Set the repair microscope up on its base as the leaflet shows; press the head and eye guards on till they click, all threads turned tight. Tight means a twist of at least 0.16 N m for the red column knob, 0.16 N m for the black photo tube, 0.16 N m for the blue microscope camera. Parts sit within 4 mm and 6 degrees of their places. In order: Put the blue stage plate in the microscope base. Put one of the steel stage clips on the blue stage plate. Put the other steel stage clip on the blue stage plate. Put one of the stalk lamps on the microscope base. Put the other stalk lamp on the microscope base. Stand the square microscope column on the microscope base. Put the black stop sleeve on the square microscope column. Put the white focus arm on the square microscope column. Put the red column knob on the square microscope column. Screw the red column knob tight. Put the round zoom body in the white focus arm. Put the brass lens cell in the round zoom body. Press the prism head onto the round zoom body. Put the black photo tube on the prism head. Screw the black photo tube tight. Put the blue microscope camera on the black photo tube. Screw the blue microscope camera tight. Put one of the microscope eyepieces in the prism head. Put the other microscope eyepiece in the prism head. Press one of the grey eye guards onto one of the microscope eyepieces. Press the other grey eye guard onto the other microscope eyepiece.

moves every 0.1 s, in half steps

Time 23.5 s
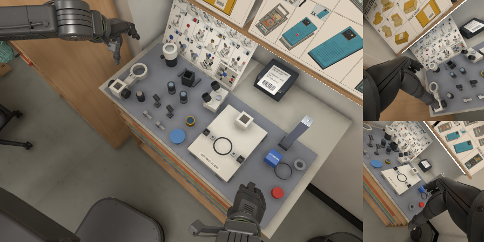C565 R526654267500600500546500589081t513490603i518589604m503590605r489590602l476588586e506641179 L457633370500600500453500412080t513510603i518411604m503410605r489410602l476412586e370588337

R497498500 L496498499
L486508494500504500500
L467522488500510500500
L445540482500518500500
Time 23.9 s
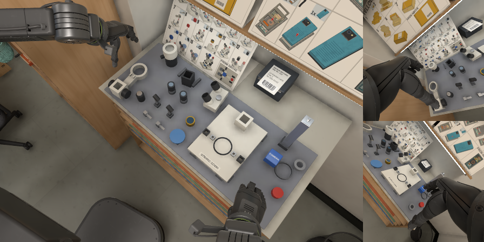C565 R526654267500600500546500589081t513490603i518589604m503590605r489590602l476588586e507641179 L455634369500600500452500413080t513510603i518411604m503410605r489410602l476412586e367588337

R496498499 L423554475500526500500
L409566470500532500500
L401574464499534499500e387530518
L398578461497536500500
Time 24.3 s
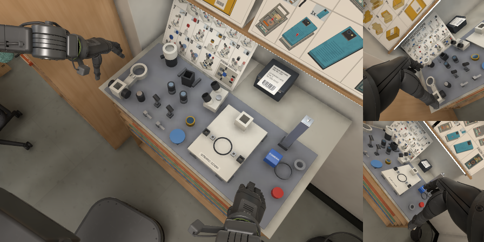C565 R526654267500600500546500589081t513490603i518589604m503590605r489590602l476588586e506641179 L441645365500600501438501422080t513510603i518411604m503410605r489410602l476412586e351592341

L395580461497536500500
L395580461499538501500
L395582461499538501500
L395582461499538501500
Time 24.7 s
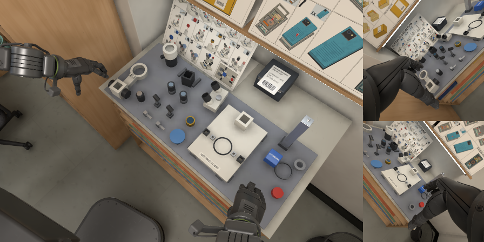C565 R526654267500600500546500589081t513490603i518589604m503590605r489590602l476588586e506641179 L422660358500600501421500439080t513510603i518411604m503410605r489410602l476412586e331601342

L396580463499536501500
L403574464500534500500
L413566468499530501500e411578468
L430552474499524501500e425564468
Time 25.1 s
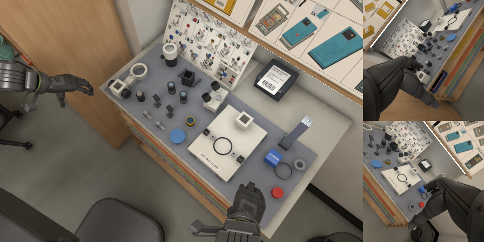C565 R526654267500600500546500589081t513490603i518589604m503590605r489590602l476588586e506641179 L406672352500600501410500456080t513510603i518411604m503410605r489410602l476412586e312614338

L447540479499518501500e447552474
L467526488500512500500
L482514493
hold
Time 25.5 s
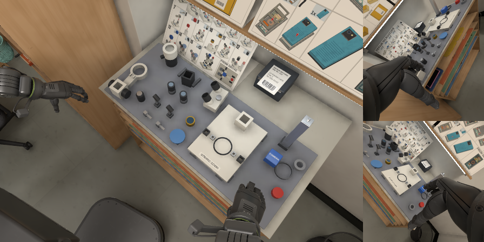C565 R526654267500600500546500589081t513490603i518589604m503590605r489590602l476588586e507641179 L401677350500600501408501462080t513510603i518411604m503410605r489410602l476412586e305621334

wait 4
L497498497
hold
hold
L497498500
hold
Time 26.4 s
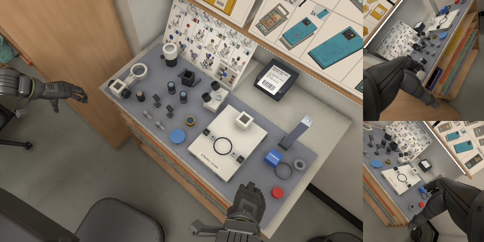C565 R526654267500600500546500589081t513490603i518589604m503590605r489590602l476588586e507641179 L400677350500600500408500462080t513510603i518411604m503410605r489410602l476412586e305621334

hold
L499498499
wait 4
L499500499
hold
Re497494497 Le501496501
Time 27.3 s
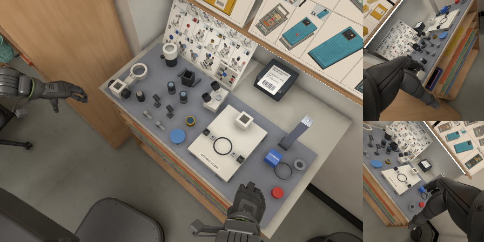C565 R526654267500600500546500589081t513490603i518589604m503590605r489590602l476588586e507641179 L400677350500600500408500462080t513510603i518411604m503410605r489410602l476412586e305621334

R499500499e496488496 L499500499e503490503
Re493482493 Le503484503
Re491478492 Le504480504
Re490474490 Le506476506
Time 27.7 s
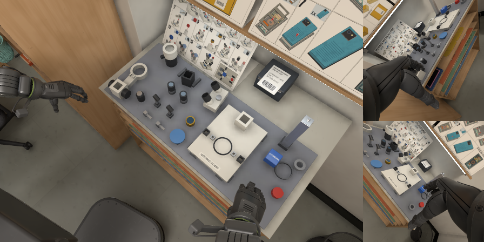C565 R526654267500600500546500589081t513490603i518589604m503590605r489590602l476588586e506639178 L400677350500600500408500462080t513510603i518411604m503410605r489410602l476412586e305619335

Re489468489 Le507472507
Re487464487 Le507470507
Re487460487 Le509468508
Re487456487 L497502497e510464510
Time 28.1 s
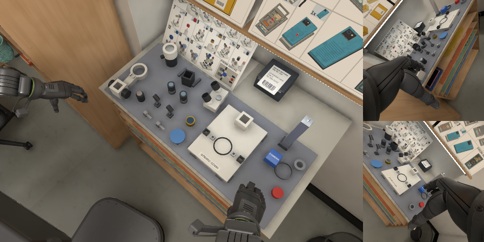C565 R526654267500600500546500589081t513490603i518589604m503590605r489590602l476588586e504633176 L400677350500600500408500462080t513510603i518411604m503410605r489410602l476412586e306614336

Re487452487 Le511464508
Re489452489 Le511462511
Re490454490 Le511464511
Re491454492 L499498499e513462513
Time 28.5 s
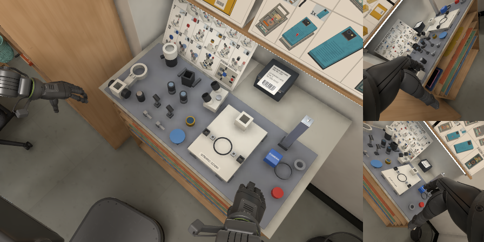C565 R526654267500600500546500589081t513490603i518589604m503590605r489590602l476588586e502625174 L400677350500600500408500462080t513510603i518411604m503410605r489410602l476412586e308607338

Re491456494 Le514466511
Re491454494 Le514466511
Re493454496 Le514468511
Re494454497 Le513472510
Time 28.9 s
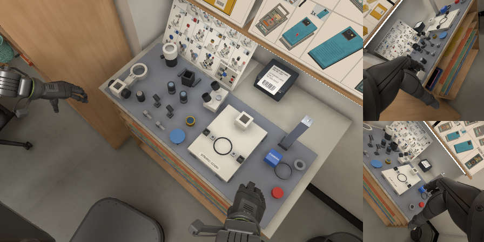C565 R526654267500600500546500589081t513490603i518589604m503590605r489590602l476588586e500617173 L400677350500600500408500462080t513510603i518411604m503410605r489410602l476412586e310601340

Re497458497 Le511474508
Re499462499 Le510478507
Re499468499 Le509480506
Re500470500 L499496499e509482506
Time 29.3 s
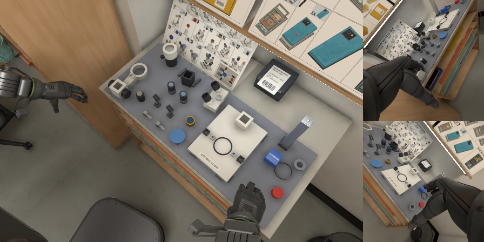C565 R526654267500600500546500589081t513490603i518589604m503590605r489590602l476588586e500611173 L400677350500600500408500462080t513510603i518411604m503410605r489410602l476412586e312598341

R497496497e500476500 Le507486504
Re500480500 Le506490503
hold
hold
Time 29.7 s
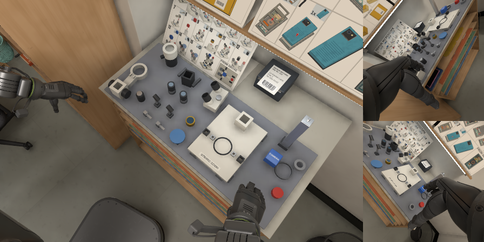C565 R526654267500600500546500589081t513490603i518589604m503590605r489590602l476588586e500607173 L400677350500600500408500462080t513510603i518411604m503410605r489410602l476412586e313596341

R499498499
hold
hold
B502498498
B508493493
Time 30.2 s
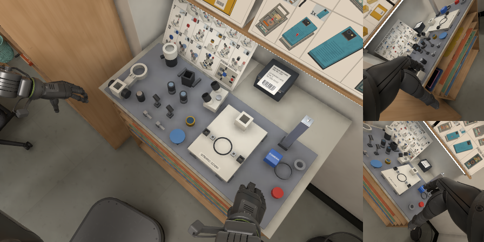C565 R526653267500600500547500588081t513490603i518589604m503590605r489590602l476588586e500607173 L401677350500600500407501462080t513510603i518411604m503410605r489410602l476412586e314596342

B518484485
B527475477
L511500502499500501500 B534467470
B540462465
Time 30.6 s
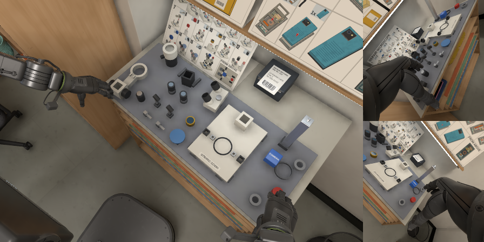C565 R545653262500600500554500584081t513490603i518589604m503590605r489590602l476588586e510607170 L427677355500600500405500470080t513510603i518411604m503410605r489410602l476412586e335596352

B543459461
B544458460
B543458462
B540462465
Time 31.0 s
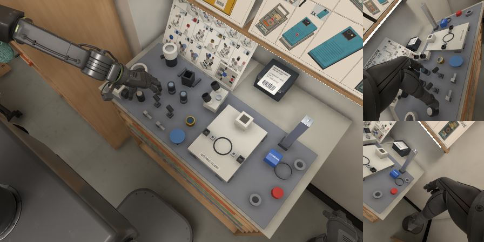C565 R570654253500600500562500578081t513490603i518589604m503590605r489590602l476588586e526607165 L462677358500600500402500480080t513510603i518411604m503410605r489410602l476412586e375595365

B534467469
B527474475
B519482483
B510492492
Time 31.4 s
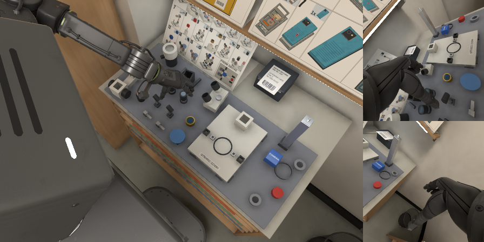C565 R588654243499600500568500573081t513490603i518589604m503590605r489590602l476588586e536607160 L489677357500600500401500488080t513510603i518411604m503410605r489410602l476412586e400595371

hold
hold
hold
hold
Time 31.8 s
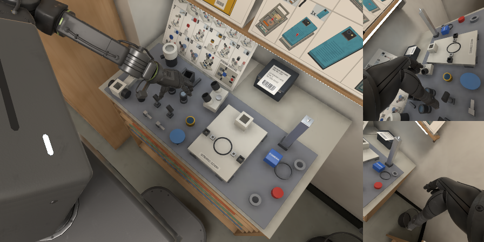C565 R586653244500600500568500573081t513490603i518589604m503590605r489590602l476588586e537607160 L487676357501600500401500488080t513510603i518411604m503410605r489410602l476412586e402595372

hold
L503500499
hold
hold
